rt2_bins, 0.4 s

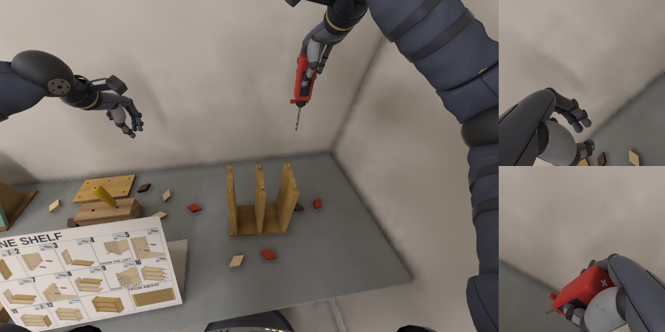R 615 -149 482, 0 0 -100, 100 7 0, 34, tips 25 29 122, 23 79 125, 4 78 125, -12 65 120, -27 73 109. L 569 340 355, 1 0 -100, -100 0 -1, 16, tips 15 -31 124, 24 -62 125, 6 -63 125, -10 -40 66, -21 -39 59. Base. Head 0 47. Camera 134 0 670, 68 0 -73, 0 -100 0

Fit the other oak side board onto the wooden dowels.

0 128 128 128 128 128 128 204 128 128 128 128 128 128 128 128 128 128 128 128 128 128 128 128 128 128 128 128 128 212 128 128 128 128 128 128 128 128 128 128 128 128 128 128 128 173 129 140 128 128
